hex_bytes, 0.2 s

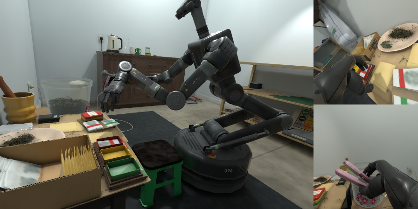R -327 217 1183, -40 47 -79, -79 -61 3, 36, tips 15 20 124, 24 72 125, 6 70 125, -10 41 61, -22 40 56. L -201 252 738, -3 98 -20, 21 20 96, 50, tips 15 -15 124, 24 -79 125, 6 -79 125, -10 -40 66, -22 -39 60. Base. Camera 379, 2 28 96, 100 -8 0

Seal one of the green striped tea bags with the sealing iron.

800800800800800800C7F8008008008008008008008008008008008008008008008709347C27F88649BD7BC800800800800800800800800800800800800800800800800800800
